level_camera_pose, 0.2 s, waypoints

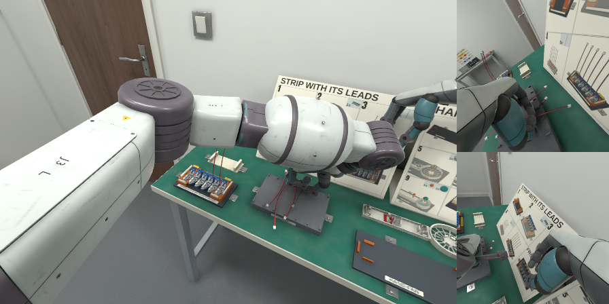R 438 331 480, -22 95 -22, -22 17 96, 14, tips 21 40 153, 30 75 154, 6 75 154. L 222 498 452, 0 100 0, 86 0 -50, 0, tips 24 -50 133, 28 -65 135, 9 -54 85. Base. Camera 527, 0 61 79, 100 0 0
R610583370478595478478517596014t500500500i500500500m500500500 L555624363500600500586500450000t500500500i500500500m500500500 B500500500

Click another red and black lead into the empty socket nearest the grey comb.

Ri500501500 L555626363500600500586500450000t501497499i500502499
